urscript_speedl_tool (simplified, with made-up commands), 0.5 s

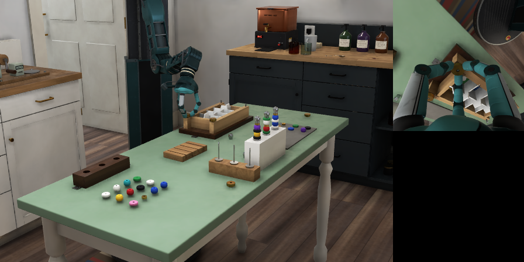R -51 563 2023, 0 100 0, 40 0 92, 21, tips 0 -19 151, 16 9 151, -16 9 151. Base. Camera 644, -1 30 95, 100 2 0

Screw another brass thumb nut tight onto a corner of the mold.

speedl(in_tool([0.000, -0.001, 0.000, 0.01, -0.01, 0.76]), a=5)
rq_move(216)
set_thumb([0.000, -0.021, 0.008])
set_index([0.027, 0.015, 0.014])
set_middle([-0.029, 0.015, 0.014])
set_base([0.000, 0.000, 0.000])
